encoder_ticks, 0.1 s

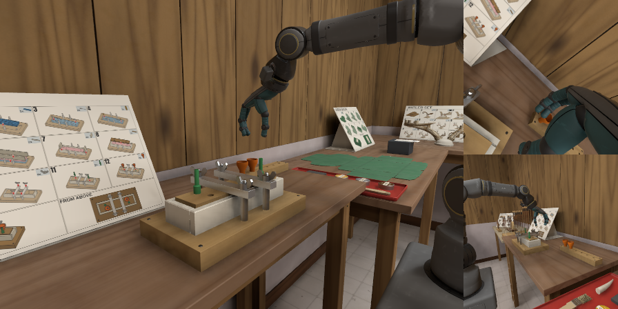R joints 44 -2 55 95 -11 53 22, 493 75 172, -3 0 -100, 99 -12 -3, 47, tips 12 9 104, 20 69 105, 6 70 105. Torso joints 416. Base. Camera 90 598 238, 66 -72 -18, -74 -67 -1
2552,2020,2676,3132,1925,2648,2299,47,12,9,104,20,69,105,6,70,105,416,0,0,2048

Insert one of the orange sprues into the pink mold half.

2502,2209,2663,3033,1702,2652,2419,47,12,10,104,20,69,105,6,69,105,416,0,0,2048
